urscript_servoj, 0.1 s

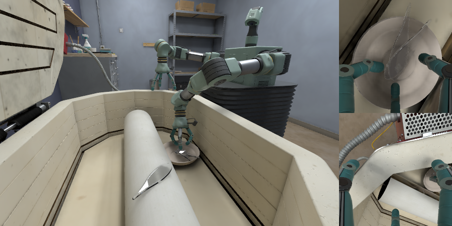R joints 100 33 -91 94 -119 115 114, 519 -159 375, 0 0 -100, 0 100 0, 142, tips 0 -82 147, 71 41 147, -71 41 147. L joints 88 13 -126 91 -126 89 122, 487 149 117, 5 37 -93, 40 84 36, 64, tips 0 57 147, 27 -16 136, -27 -16 137. Torso joints 28. Camera 751 852 555, -25 -91 -33, -96 26 1
servoj([1.7467, 0.5698, -1.5891, 1.6472, -2.0841, 2.0044, 1.9892]) # right
rq_move(0) # right
set_thumb([0.000, -0.082, 0.147]) # right
set_index([0.071, 0.041, 0.147]) # right
set_middle([-0.071, 0.041, 0.147]) # right
servoj([1.5334, 0.2281, -2.1970, 1.5795, -2.2062, 1.5515, 2.1269]) # left
rq_move(141) # left
set_thumb([0.000, 0.057, 0.147]) # left
set_index([0.027, -0.016, 0.136]) # left
set_middle([-0.027, -0.016, 0.137]) # left
set_torso([0.028])

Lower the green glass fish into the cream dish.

servoj([1.5953, 0.2437, -2.1827, 1.6396, -2.1822, 1.5881, 2.1205]) # left
rq_move(98) # left
set_thumb([0.000, 0.052, 0.147]) # left
set_index([0.045, -0.026, 0.147]) # left
set_middle([-0.045, -0.026, 0.147]) # left
